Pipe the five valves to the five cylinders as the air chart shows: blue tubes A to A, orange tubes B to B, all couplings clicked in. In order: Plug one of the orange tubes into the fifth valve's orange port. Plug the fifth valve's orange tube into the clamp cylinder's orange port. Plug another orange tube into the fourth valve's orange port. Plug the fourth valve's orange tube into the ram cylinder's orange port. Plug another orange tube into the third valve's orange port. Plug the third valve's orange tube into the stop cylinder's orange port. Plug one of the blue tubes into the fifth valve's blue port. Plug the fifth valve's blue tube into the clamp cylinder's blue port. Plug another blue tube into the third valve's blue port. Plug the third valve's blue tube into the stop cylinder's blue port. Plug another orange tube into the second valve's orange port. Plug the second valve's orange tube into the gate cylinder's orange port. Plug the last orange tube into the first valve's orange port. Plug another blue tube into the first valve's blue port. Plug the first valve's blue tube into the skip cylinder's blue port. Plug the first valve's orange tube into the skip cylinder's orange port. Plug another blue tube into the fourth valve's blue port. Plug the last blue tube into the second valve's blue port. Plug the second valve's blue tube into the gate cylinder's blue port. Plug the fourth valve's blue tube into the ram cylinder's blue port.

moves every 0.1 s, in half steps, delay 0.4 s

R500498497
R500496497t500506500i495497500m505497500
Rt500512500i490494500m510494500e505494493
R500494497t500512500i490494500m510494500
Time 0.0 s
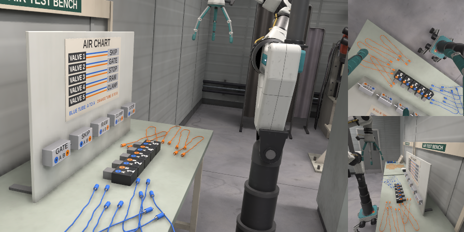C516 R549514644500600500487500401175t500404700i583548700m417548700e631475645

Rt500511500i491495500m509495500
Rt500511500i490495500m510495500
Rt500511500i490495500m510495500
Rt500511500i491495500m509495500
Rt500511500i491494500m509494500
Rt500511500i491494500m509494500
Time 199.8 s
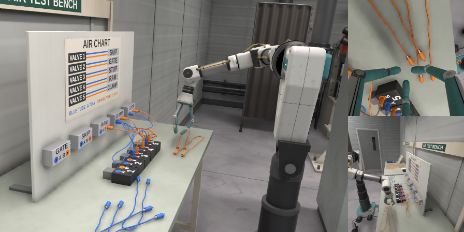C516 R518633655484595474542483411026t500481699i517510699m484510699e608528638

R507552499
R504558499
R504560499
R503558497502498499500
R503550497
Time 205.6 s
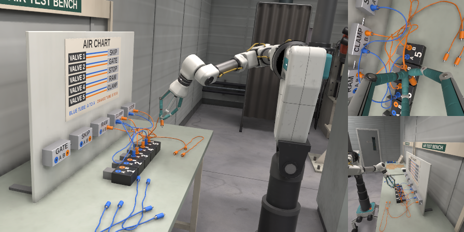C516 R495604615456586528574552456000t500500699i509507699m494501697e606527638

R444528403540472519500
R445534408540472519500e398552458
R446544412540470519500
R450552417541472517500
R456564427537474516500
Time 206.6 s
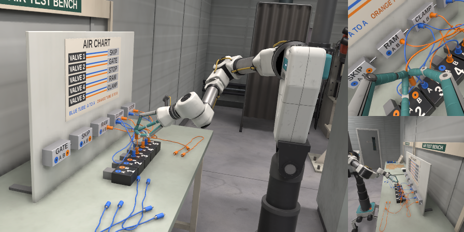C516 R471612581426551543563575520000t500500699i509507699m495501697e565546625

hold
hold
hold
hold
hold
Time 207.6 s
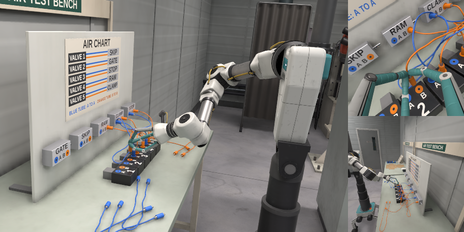C516 R467623576421545542559575530000t500500699i509507699m495501697e559554619

hold
hold
R500512497504500502500
R500526497508500503500
R502536496511500504500e484520482
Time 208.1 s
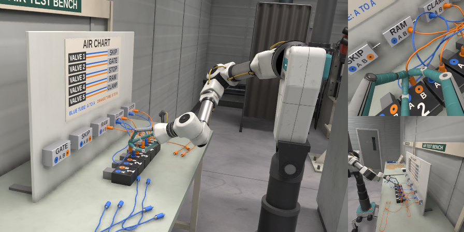C516 R467623576421545542559575530000t500500699i509507699m495501697e559554619

R500536494512500505500
R500528494
R502522496
R503516497503500500500
R503514497
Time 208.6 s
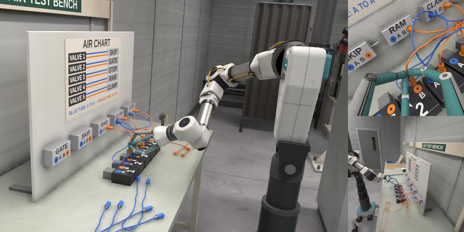C516 R467626576421543544558575532000t500500699i509507699m494502697e558556618

R502510499
hold
hold
hold
R503500497495500491500
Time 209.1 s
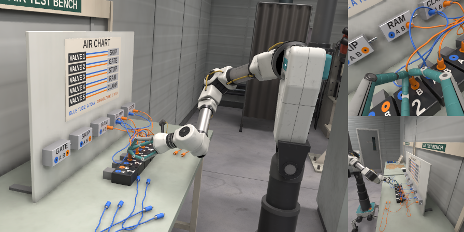C516 R467631576420540545557574535000t500500699i509507699m494501697e556559615

R503500497491500484500
R503506497
R503514497
R506520495
R506522495
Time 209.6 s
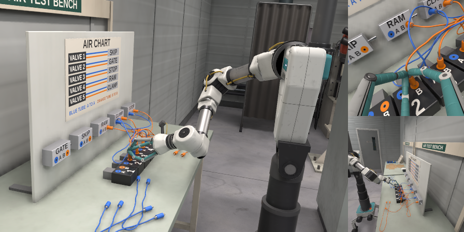C516 R467631576420540545557574535000t500499699i509506699m494502698e556559615

R507520496
hold
hold
hold
R503502500
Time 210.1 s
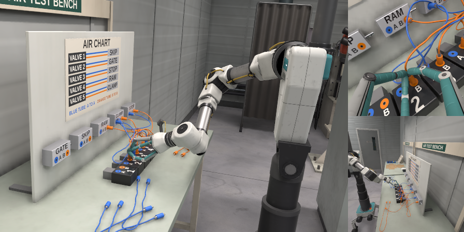C516 R467633575423546544561572533001t500497700i510504699m494501698e557558616

R503496500
R503492500
R502490499
R502490499499500498500
hold
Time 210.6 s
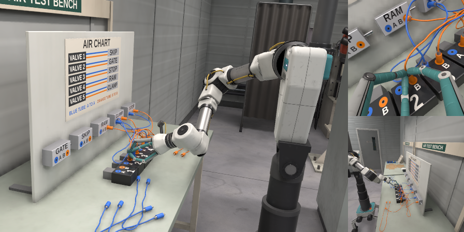C516 R468634575423546544561572533002t500496700i510503699m493502698e557558616

hold
Rm507497498
hold
hold
Rt500505497i494495497m505498498
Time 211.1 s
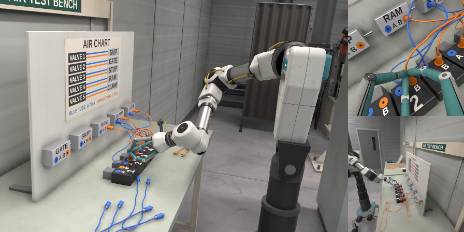C516 R468633576423547544562571532001t500499700i509506699m493503698e557557616

Rt500496499i499499499m500501500
Rt500485500i505502500m493505501
Rt500482501i507503501m491506502
Rt500484501i508503501m492505501
Rt500494500i504502500
Rt500499500
hold
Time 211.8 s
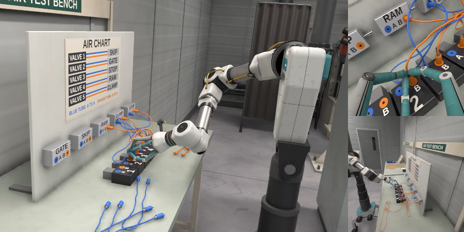C516 R468632576423547543562571532006t500494699i510507699m491505698e557557616

Rt500501500
hold
R506492495
R515480490
R524466485
R531454481
R534448481497500497500
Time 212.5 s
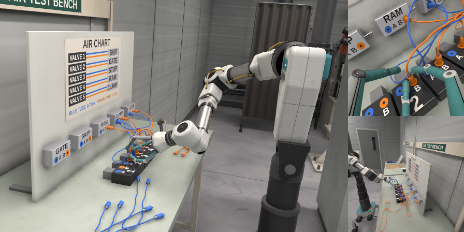C516 R468632576423547543562571532026t500480700i517510699m483510699e557557616

R533442483494500490500
R530438485489500481500e515452527
R525434486485500470500
R526434488480500464500
R524432488479500460500
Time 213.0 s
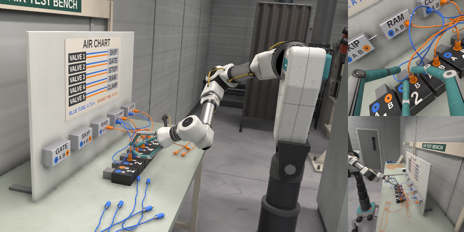C516 R473626573424548543563571532026t500481700i517510699m483510699e558556618

R525432489478500459500
R522430489478500459500
R522430489476500460500
R521430490476500460500
R519432492476500460500
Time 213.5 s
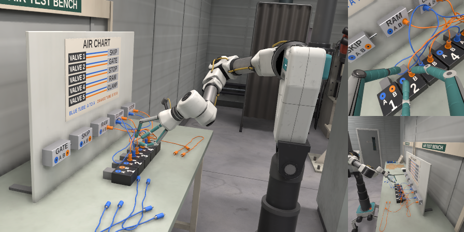C516 R478615571436567536576560524026t500481700i517510699m483510699e561545623

R519432492476500457500
R518432493478500461500
R519432492480500464500
R516444491485500473500
hold
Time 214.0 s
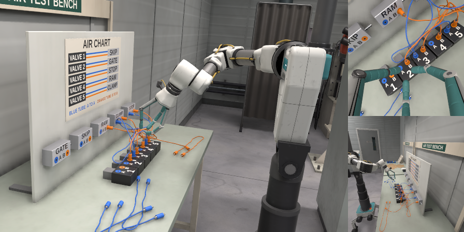C516 R483603569456587524590541517026t500481700i517510699m483510699e563531627

R506482495
hold
hold
hold
hold
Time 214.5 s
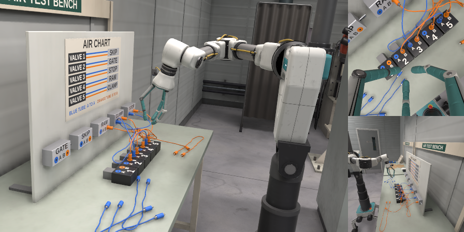C516 R487594567474596514596524513026t500481700i517510699m483510699e564522627

R502498499500502500500
R502498499498506501500
R501500502497510500500
R500502506496516501500
R499504511494524500500e510498505
R500504516493532501500
R500506518493538501500
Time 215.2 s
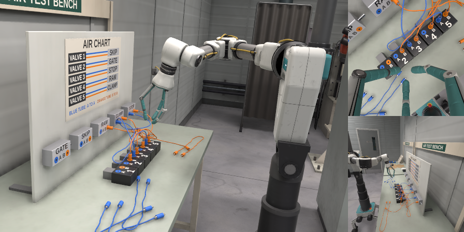C516 R487593567475596514596523512026t500481700i517510699m483510699e564521627

R500508521491544502500
R501510526488552502500
R499510530488558502500
R500512534486564502500
R500514537486570502500
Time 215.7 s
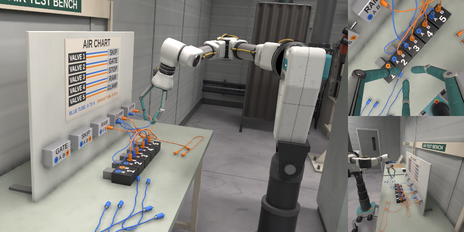C516 R487594570477596514597524495026t500481700i517510699m483510699e564521628

R502516540486578502500
R502518543486584502500e516510507
R503518547486588502500e521508509
R504520551487594503500e521508509
R507522552487598503500e525512510
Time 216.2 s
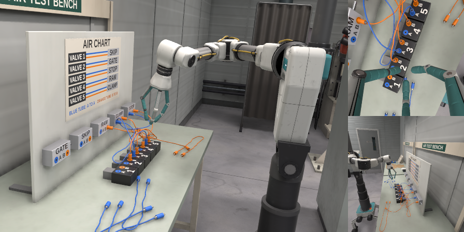C516 R487597576482597514587523457026t500481700i517510699m483510699e567523629

R510524555488604502500e525514510
R512522558488608502500e523514509
R514522559490612501500e523512509
R515524561490616501500e523510509
R518526561492618499500
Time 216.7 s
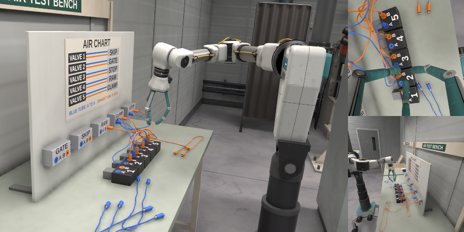C516 R488601586489598513547517413026t500481700i517510699m483510699e570525630

R520526564493622501500
R525526566494624500500
R526524567497626500500
R529526568497628497500
R530524566500628497500
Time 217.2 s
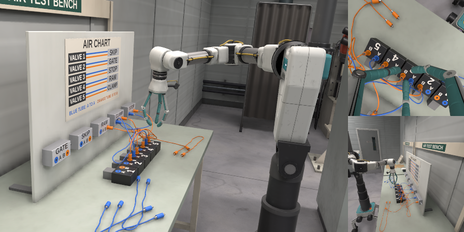C516 R491607598498599511474510404026t500481700i517510699m483510699e574527632

R533524566502628496500
R537524565503628495500
R537524565505628493500
R539524561506628492500
R539522561508626491500
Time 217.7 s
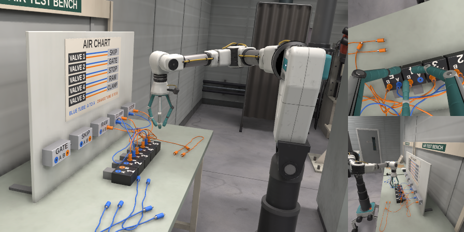C516 R496612611506600506410508457026t500481700i517510699m483510699e579530633

R542520562509624489500
R542518559509622489500
R544518557511618488500
R545518553511616488500
R544516552512612487500
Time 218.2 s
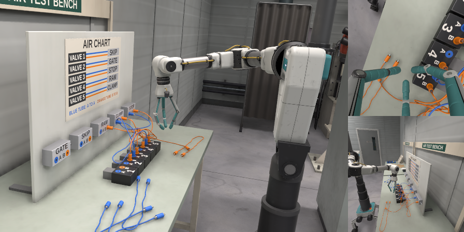C516 R503617624514599500409513540026t500481700i517510699m483510699e584532635

R546514550512608487500
R544512549513604484500
R543510545513598484500
R541510542513594484500
R541508539512588487500
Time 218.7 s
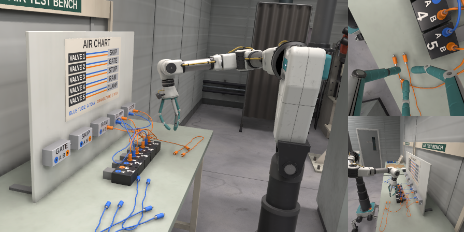C516 R512621635519598493468513594026t500481700i517510699m483510699e589533636

R538506536512584487500
R536506533512578487500
R535506528510572487500
R532504528510564487500
R529502525509558489500
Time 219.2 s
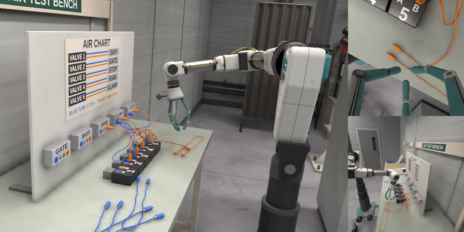C516 R520624644522597486534505594026t500481700i517510699m483510699e593534636

R525502520509552489500
R523502515508546491500
R519500513506538492500
R518500511505532493500
R515498508503524495500
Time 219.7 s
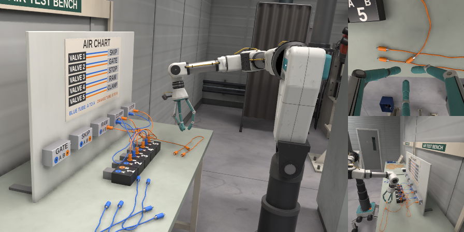C516 R526626650523596482574495567026t500481700i517510699m483510699e596534637

R511498504503516497500
R507498502502510499500
hold
hold
hold
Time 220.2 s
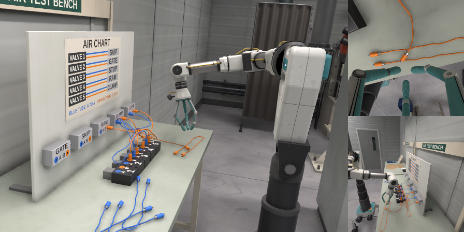C516 R530626653523595480588488545026t500481700i517510699m483510699e598534637

hold
R502516496t500504500i497498500m503498500
R500538497t500510497i489494496m512493496
R500556497t500502500i499500500m502499500
R500564497502498499500t500506498i493496498m507496498
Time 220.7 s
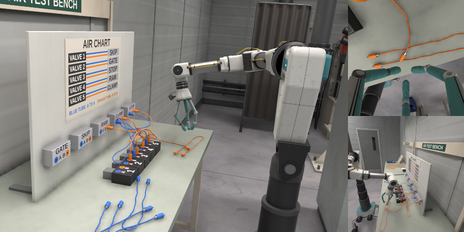C516 R530627654523595479590487541026t500481700i517510699m483510699e598534637

R499566496t500496501i504502502m495503502
R502564496t500498501
R502564496i504502502
R502562496
R502554496
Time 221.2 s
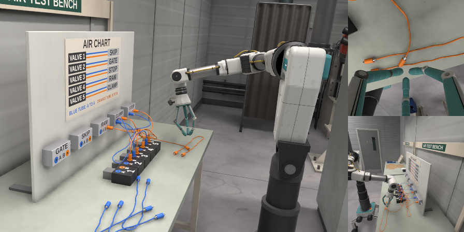C516 R530635654524595479590487541011t500488698i510506698m490506698e596536637

R500542497
hold
R502510499
hold
hold
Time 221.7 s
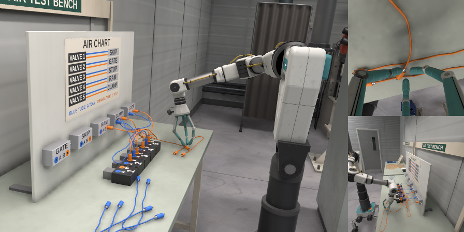C516 R530648654524595479590486542019t500484699i514508700m486508699e592541635

hold
R503500497t500504500i496498500m504498500
hold
R503502497t500504500i496498500
Rt500499500i496497500m499500500
R503502497t500499500i496497500m499500500
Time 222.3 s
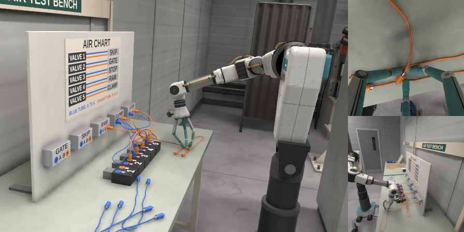C516 R530650654524595480590487542019t500485699i514508700m486508699e591543635

R503502497i496497500
Ri495498500
Ri495497500
Ri494497500
Ri494496499
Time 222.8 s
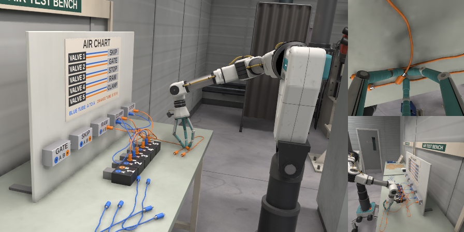C516 R530650654523595480590487542012t500487699i508504700m488508700e591543635

R503496497t500502499i495497497m505497498
R503492497t500507498i491494495m510494497
R503480497
R502468496m506496498
R500448497i492495496
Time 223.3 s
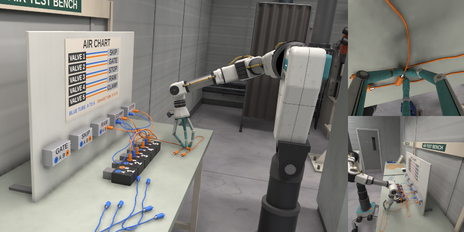C516 R530650654523595480590487542008t500487699i503502701m487508700e591543635

R500432497
R500418497
R502416496e514468507
R503434497
hold
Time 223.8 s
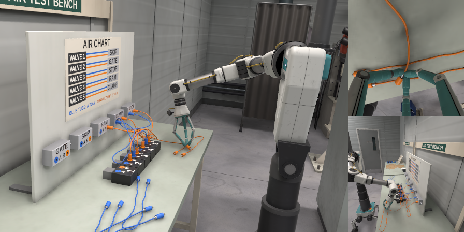C516 R530647654524595480590487542002t500489698i501501699m493505698e593541635

hold
hold
hold
hold
R499468496498490504500
